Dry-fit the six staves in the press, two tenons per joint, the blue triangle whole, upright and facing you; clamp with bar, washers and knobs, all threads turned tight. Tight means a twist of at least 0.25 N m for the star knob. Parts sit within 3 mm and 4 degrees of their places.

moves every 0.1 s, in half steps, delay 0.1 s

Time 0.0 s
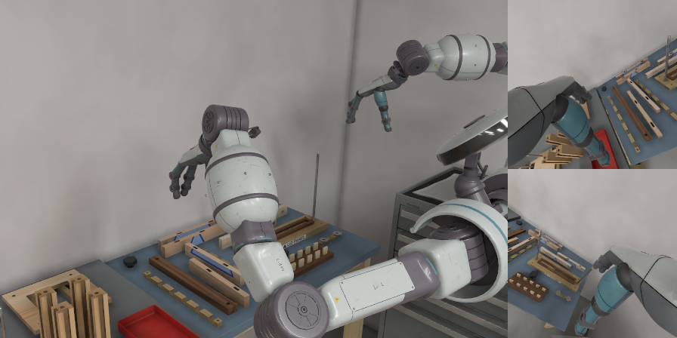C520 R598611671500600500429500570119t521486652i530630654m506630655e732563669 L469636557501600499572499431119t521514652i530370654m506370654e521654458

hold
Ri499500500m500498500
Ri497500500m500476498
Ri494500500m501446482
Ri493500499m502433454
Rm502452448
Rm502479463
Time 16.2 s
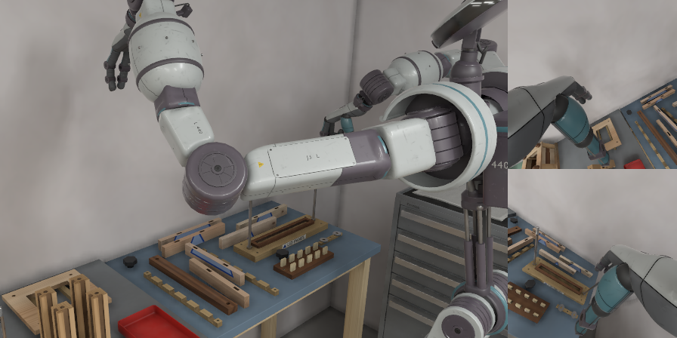C520 R574636677500600500428500570083t521486652i522625654m508555593e697561710 L428569571501600499572499430119t521514652i530370654m506370654e483594482

R500500500
hold
hold
hold
L505514506500504500500t500498501i500502501m500503500
L510532513500510500500t500494501i500506501m500506500
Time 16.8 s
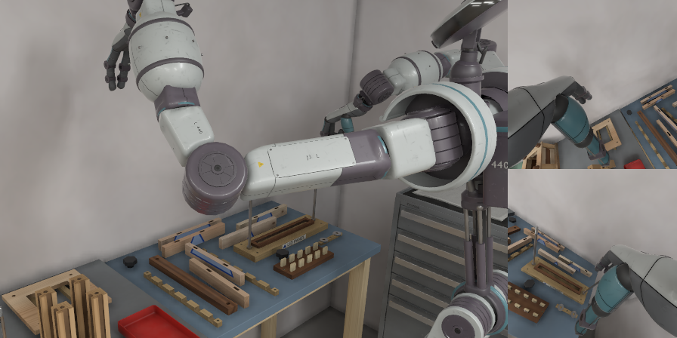C520 R574636677500600500429500570083t521486652i522625654m508555593e696561710 L428568571500600500572499430119t521514652i530370654m506370654e483594482

L516560525500518500500t500491501i500509501m500509500
L523580532500526500500t500490501i500510500m500510500
L528596539500530500500t500490500i500510500m500511500
L530600543500532500500t500489500i500510500m500511500
L532602544501532498500t500489500i500510500m500511500
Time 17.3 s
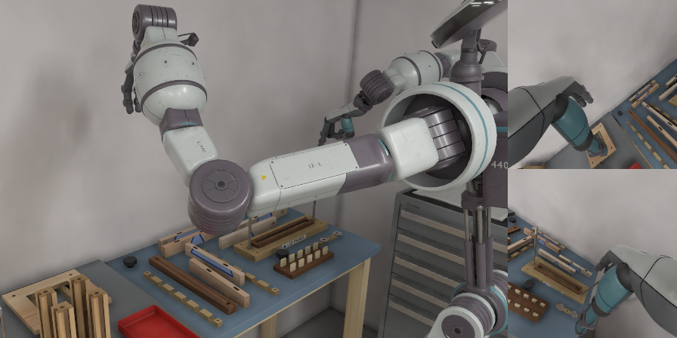C520 R574636677500600500429500570083t521486652i522625654m508555593e696561710 L434587578500600499556499417094t522500653i530385655m506384654e485601478

L532602544501532498500t500489500i500510500m500511500e514538485
L532602544501532498500t500489500i500511500m500511500
L532600541500532500500t500490500i500511500m500511500
L530600543502532501500t500490500i500511500m500511500
L530602543501532498500t500491500i500511500m500511500
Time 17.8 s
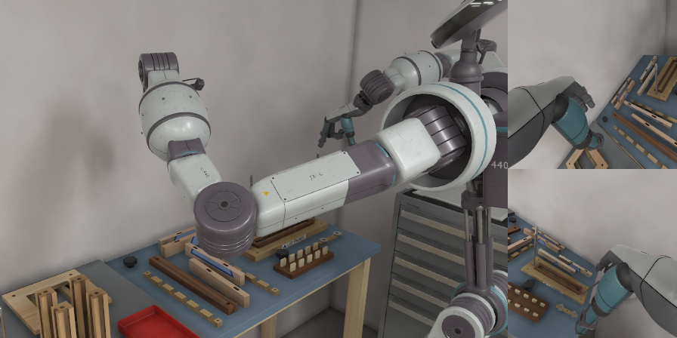C520 R574636677500600500429500570083t521486652i522625654m508555593e696562710 L443614590500600499529499404061t522483653i530402655m506402654e489612475

L532604544501532498500t500491500i500511500m500511500
L532602544500532500500t500491500i500506500m500505500
L530602543500532500500t500491500i500506500m500505500
L530602543500532500500t500497499i500505499
L533602542500532500500t501482496i500515497m500509498
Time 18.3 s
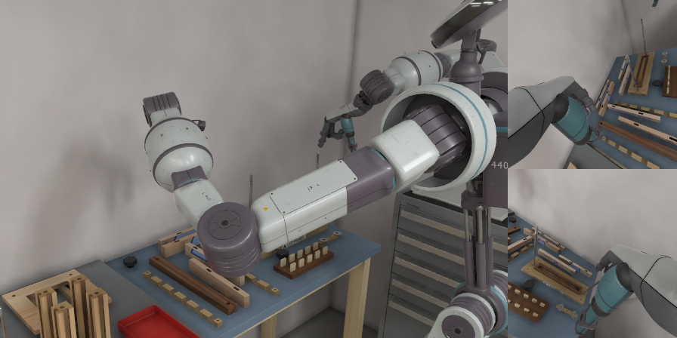C520 R574636677500600500429500570083t521486652i522625654m508555593e696562710 L451641601500600499500499400035t522470653i530415655m506414655e491625480

L533602542500532500500t500499500i501500500m500502500
L532602544500532500500t500493499i500503499m500503499
L532602544500532500500t499507502i500493502m500497501
L532600544502532501500i500496501
L532602541502532501500
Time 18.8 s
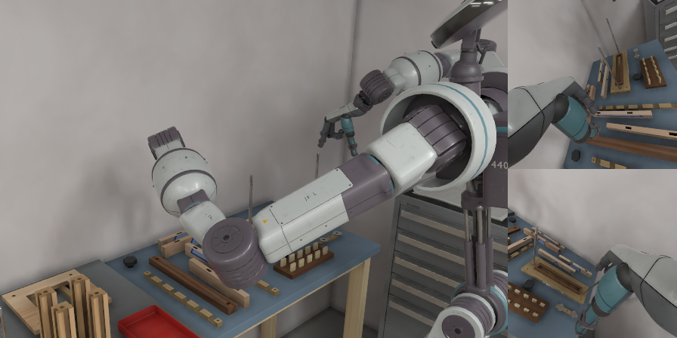C520 R574636677500600501429500570083t521486652i522625654m508555593e696562710 L459668612500600499470499405026t522464653i530419654m506418654e494638490

L532602541500532500500
L533600542500530500500
L534600545500530500500
L532600544500532500500
L532596541500532500500
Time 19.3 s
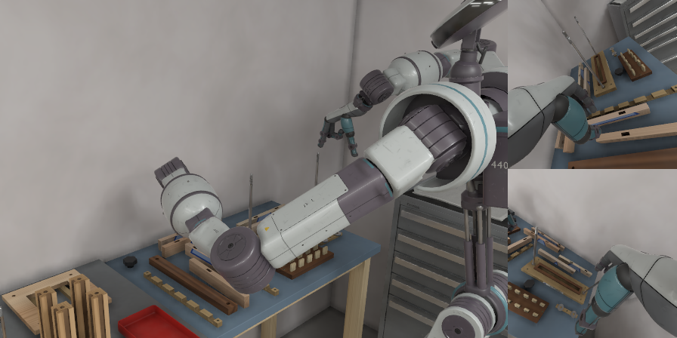C520 R574636677500600501429500570083t521486652i522625654m508555593e696561710 L468695624500600500444500417031t521468653i530416655m506416654e498649504

L530588537499528502500
L521568528499520502500
L514544518500514500500
L507520508
hold
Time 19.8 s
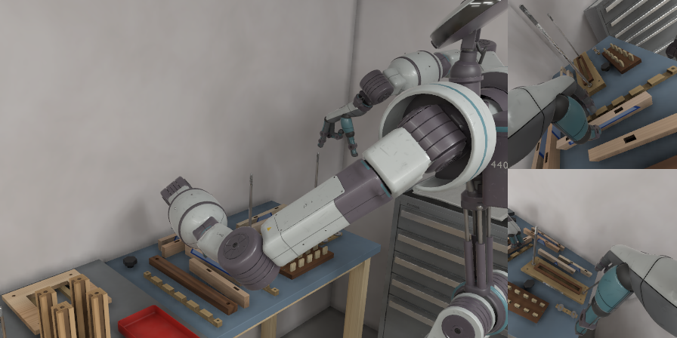C520 R574636677500600500429500570083t521486652i522625654m508555593e696562710 L473712631501600500429500430031t521468653i530416655m506416654e501656517

hold
hold
L501514498500500503500
L502526497e502502494
L502534497
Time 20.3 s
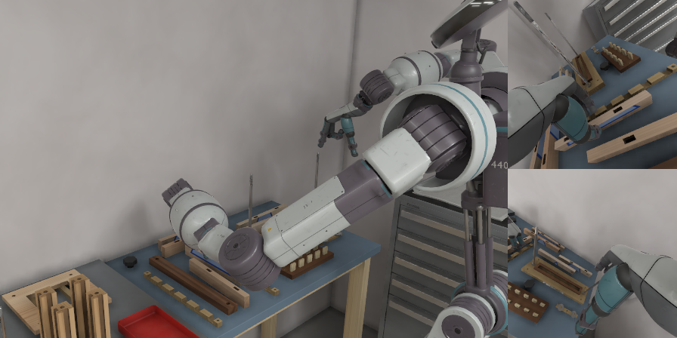C520 R574636677500600500429500570083t521486652i522625654m508555593e696562710 L474714631500600500429500430031t521468653i530416655m506416654e502656518

L498528499
L500520500
hold
hold
hold
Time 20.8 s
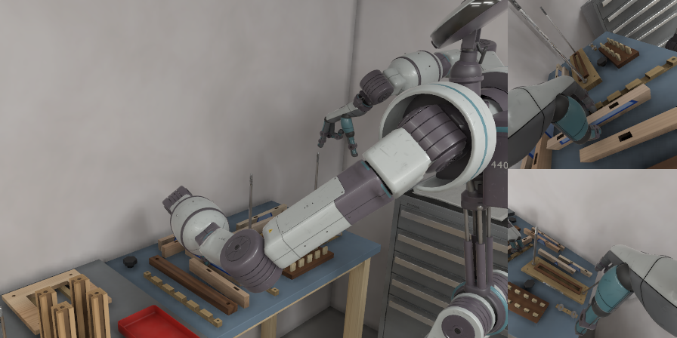C520 R574636677500600500429500570083t521486652i522625654m508555593e696562710 L474719631499600500429500430031t521468653i530416655m506416654e503657518

Lt500497500i500502500m500502500
Lt500494500i500506500m500505500
Lt500494500m500508500
Lt500495500i500506500m500505500
Lt500495500i500506500m500505500
Lt500494498i500505498m500502499
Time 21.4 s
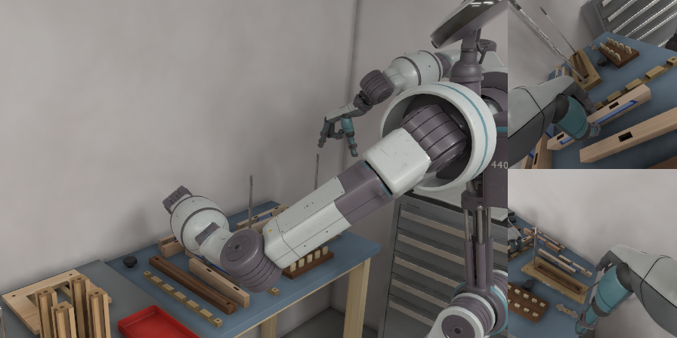C520 R574636677500600500429500570083t521486652i522625654m508555593e696561710 L474719631499600500429500430018t521461654i530423655m506423655e502657518

Lt502483494i499511496m500506497
Lt503472489i499517493m500509496
L500498500t503471489i499518493m500509496
L500486500i500519493m500509496
L503468500t504471489i500520493m501510496
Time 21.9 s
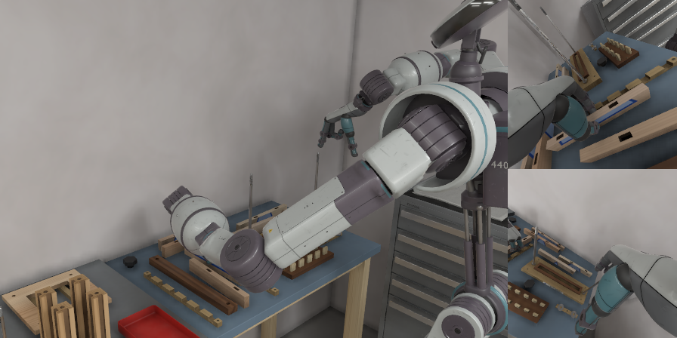C520 R574636677500600500429500570083t521486652i522625654m508555593e696561710 L474719631499600500429500430013t521458652i529425654m506424654e502657518

L506446499500498500500
L514432501500492500500
L537436500501480498500t503472489i499519492
L563450502501466498500t503474490i499517493m500509496
L589472502498452499500t503475491
